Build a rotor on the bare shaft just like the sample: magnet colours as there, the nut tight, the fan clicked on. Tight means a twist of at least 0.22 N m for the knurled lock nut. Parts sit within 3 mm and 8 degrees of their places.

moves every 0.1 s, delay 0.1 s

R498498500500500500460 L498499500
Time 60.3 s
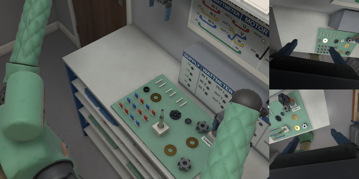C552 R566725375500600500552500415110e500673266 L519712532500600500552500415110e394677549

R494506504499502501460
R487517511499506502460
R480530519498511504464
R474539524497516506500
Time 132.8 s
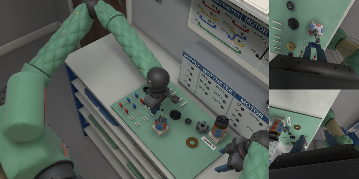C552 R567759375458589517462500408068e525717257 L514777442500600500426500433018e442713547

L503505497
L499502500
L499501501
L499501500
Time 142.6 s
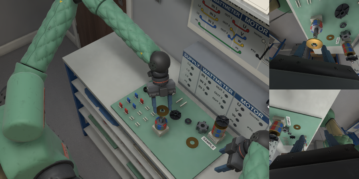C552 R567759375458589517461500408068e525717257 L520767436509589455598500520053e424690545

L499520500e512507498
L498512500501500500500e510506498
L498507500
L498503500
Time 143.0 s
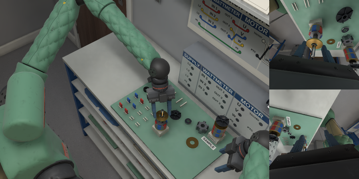C552 R567760375458589517461500408068e525717257 L520776436509589456598500520053e427693546

L498502501
L499503501
L499504501
hold
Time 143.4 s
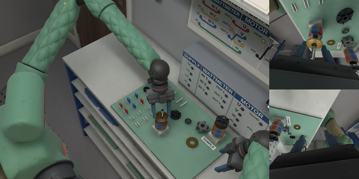C552 R567759375458589517461500408068e525717257 L520778436509589456598500520053e428694546

hold
hold
L498507500
L499516500
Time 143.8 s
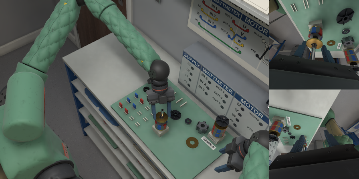C552 R567759375458589517461500408068e525717257 L520778436509589456598500520053e428694546

L499517500
L498511500
L498506500
L498504500
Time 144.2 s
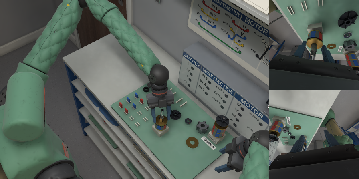C552 R567759375458589517461500408068e525717257 L520785436509589456598500520053e430697546

hold
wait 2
L499499501500500500515
hold
hold
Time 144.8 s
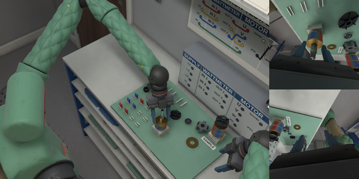C552 R567759375458589517461500408068e525717257 L520786436509589456598500520053e431697546

hold
hold
hold
L498493503e501500500
L497484508500499500500e494498503
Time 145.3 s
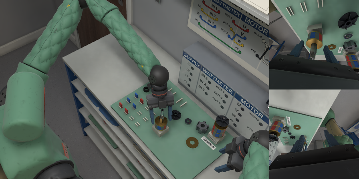C552 R567759375458589517461500408068e525717257 L520786436508589456598500520068e430697546

L502476518500498500500e489499506
L510475528500496500500e489503508
L523480533500494500500e496506506
L537489535500493500500e508510502
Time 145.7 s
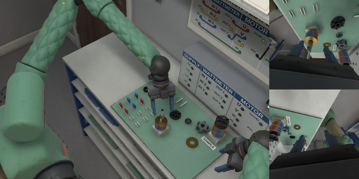C552 R567759375458589517461500408068e525717257 L525777446511589456597500525068e424696549

L549499527500492500500e522511494
L556508514500490499500e535511485
L560515498500489499500e547511475
L558520482500489499500e553511468
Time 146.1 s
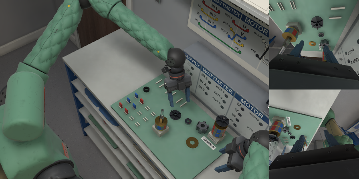C552 R567760375458589517461500408068e525717257 L545778453516589458593500536068e431698546

L552523470500490499500e555510462
L544526464500491499500e552510460
L531525468500493499500
L518522478
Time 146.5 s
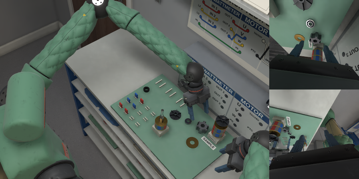C552 R567759375458589517462500408068e525717257 L566789441521589460588501548068e450700532

L506514490500498498500
L500506497500499499500
hold
hold
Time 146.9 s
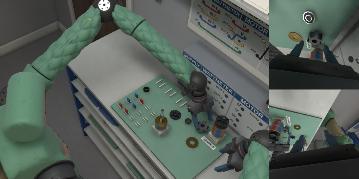C552 R567759375458589517462500408068e525717257 L568794437523589461586500550068e457702527

hold
hold
L499510500
L499519499
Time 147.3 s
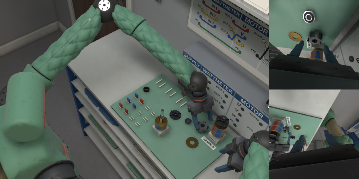C552 R567759375458589517461500408068e525717257 L569795437523589461586500550068e457702527

L499520499
L499513500
L498508500
L498505500
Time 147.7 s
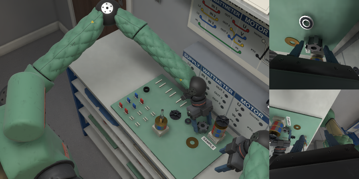C552 R567759375458589517461500408068e525717257 L569803437523589460586500550068e459706527

hold
hold
hold
L499498501500499500460
L499498501500499500460
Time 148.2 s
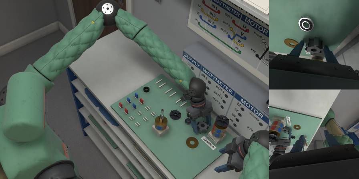C552 R567759375458589517461500408068e525717257 L569804437523589461586500550068e460707527

L498498500500500500460
L499499500500500500490
L498493500500500500490
L498482500500499500490
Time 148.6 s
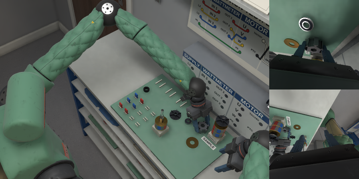C552 R567759375458589517461500408068e525717257 L569804437523589461586500551053e460707527

L494466500500496499500e494483495
L486450500500491499500e484465493
L476442500500487500500e475453491
L466441499500484500500
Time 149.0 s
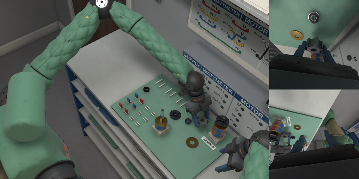C552 R567759375458589517462500408068e525717257 L565789437527589463581500558053e454697525

L459446499500482500500
L454451500500481500500
L450457500500481500500
L445461499500480500500e449443470
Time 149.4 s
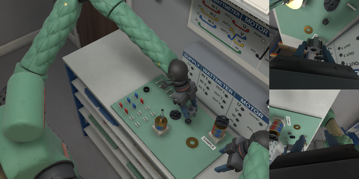C552 R567759375458589517461500408068e525717257 L548768437536589471563500578053e436671520

L444469499500483501500e451451469
L445477499500486501500e456462475
L456490500500489500500e471482490
L471503501500493500500e490498502
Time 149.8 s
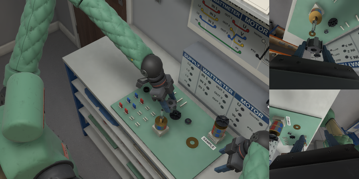C552 R567759375458589518461500408068e525717257 L526757436541589480543500590053e411649508

L486509501500497501500e507508509
L495507500e512510510
L498502499e511509508
L498500499e509507505
